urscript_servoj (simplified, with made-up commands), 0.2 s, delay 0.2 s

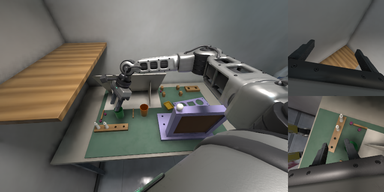R joints 81 37 -94 94 -76 59 -47, 453 -55 190, -6 50 -86, 99 11 0, 45. L joints 151 8 -105 45 -92 88 -134, 533 145 805, 85 27 -45, 30 -95 0, 110. Torso joints 482. Base. Head -29 46. Camera 111 -39 576, 61 -33 -72, -48 -88 0
right: servoj([1.4180, 0.6539, -1.6373, 1.6401, -1.3231, 1.0303, -0.8168])
right: rq_move(151)
left: servoj([2.6391, 0.1336, -1.8337, 0.7861, -1.6064, 1.5393, -2.3391])
left: rq_move(0)
set_torso([0.482])
set_base([0.000, 0.000, 0.0000])
set_head([-0.4978, 0.7981])

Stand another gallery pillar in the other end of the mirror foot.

right: servoj([1.3105, 0.4923, -1.7313, 1.5305, -1.4570, 0.8434, -0.6844])
left: servoj([2.6396, 0.1375, -1.8342, 0.7957, -1.6070, 1.5386, -2.3335])
set_torso([0.483])
